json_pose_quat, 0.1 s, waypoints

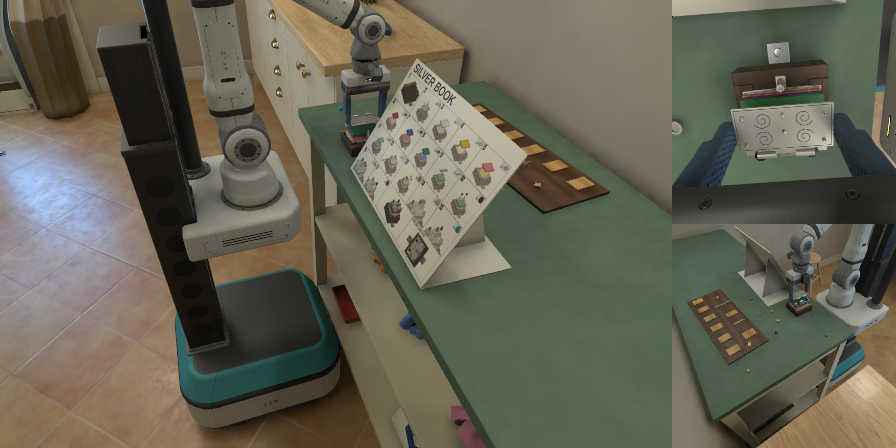R 369 -9 940, 0 -1 -100, -100 1 0, 79. Base. Camera -38 -1033 1506, 23 73 -64, 95 -31 -1
{"arm": {"position": [0.369, -0.009, 0.940], "rotation": [0.004, 0.705, -0.709, 0.004], "gripper": 0.079}, "base": [0.000, 0.000, 0.000]}

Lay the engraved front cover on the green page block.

{"arm": {"position": [0.369, -0.009, 0.939], "rotation": [0.005, 0.706, -0.708, 0.005], "gripper": 0.071}}
